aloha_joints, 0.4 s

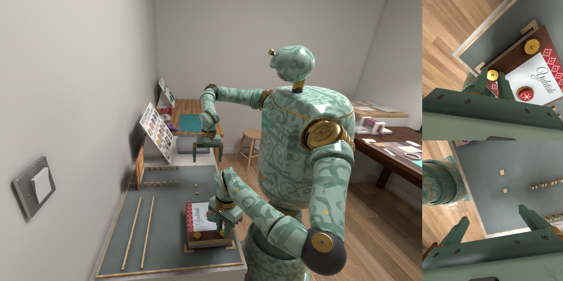R joints 99 35 -101 121 115 -96 26, 387 -113 953, 1 0 -100, 100 -1 1, 110. L joints 50 55 -62 126 101 -116 139, 367 242 870, 0 1 -100, 61 -79 -1, 23. Torso joints 327. Base. Camera 504 763 1462, -13 -90 -42, -99 13 5
[0.879, 0.967, -1.078, 2.191, 1.770, -2.027, 2.430, 0.21, 1.733, 0.604, -1.763, 2.113, 2.008, -1.683, 0.458, 1.00, 0.327, 0.000, 0.000, 0.000]

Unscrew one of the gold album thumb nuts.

[0.896, 0.971, -1.093, 2.194, 1.773, -2.019, 2.846, 0.00, 1.735, 0.606, -1.763, 2.115, 2.010, -1.684, 0.458, 1.00, 0.326, 0.000, 0.000, 0.000]
